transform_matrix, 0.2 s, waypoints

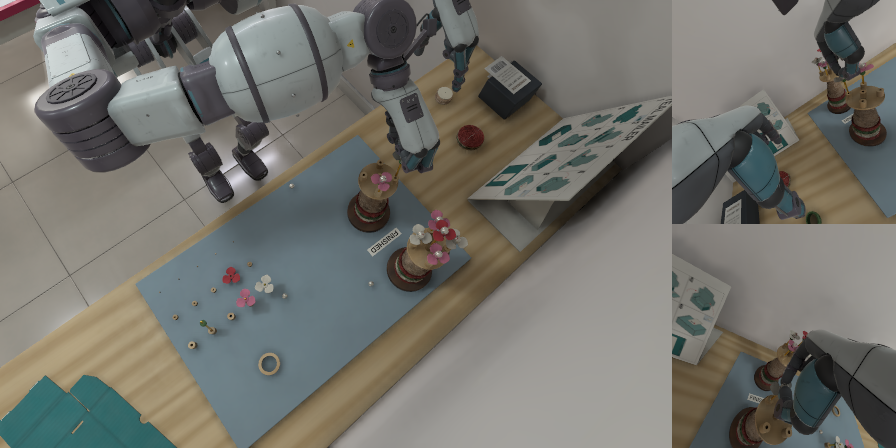R 802 150 292, 1 -1 -100, 98 -17 1, 0, tips 24 42 133, 27 69 136, 9 55 83. L 679 361 294, 0 0 -100, -100 0 0, 68, tips 22 2 154, 21 -118 155, 9 -54 92. Base. Camera 1005 -210 949, -25 24 -94, 62 79 4
right matrix: 0.174 0.985 0.008 0.802 0.985 -0.174 -0.009 0.150 -0.007 0.009 -1.000 0.292; gripper: 0.000; thumb: 0.024 0.042 0.133; index: 0.027 0.069 0.136; middle: 0.009 0.055 0.083
left matrix: 0.001 -1.000 -0.004 0.679 -1.000 -0.001 -0.002 0.361 0.002 0.004 -1.000 0.294; gripper: 0.068; thumb: 0.022 0.002 0.154; index: 0.021 -0.118 0.155; middle: 0.009 -0.054 0.092
base: 0.000 0.000 0.000

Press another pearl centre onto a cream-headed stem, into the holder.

right matrix: 0.235 0.972 0.007 0.806 0.972 -0.235 -0.008 0.143 -0.006 0.008 -1.000 0.277; gripper: 0.001; thumb: 0.024 0.044 0.132; index: 0.028 0.066 0.134
left matrix: -0.001 -1.000 -0.008 0.679 -1.000 0.001 -0.002 0.361 0.002 0.008 -1.000 0.293; middle: 0.009 -0.054 0.093
base: 0.001 0.000 0.000
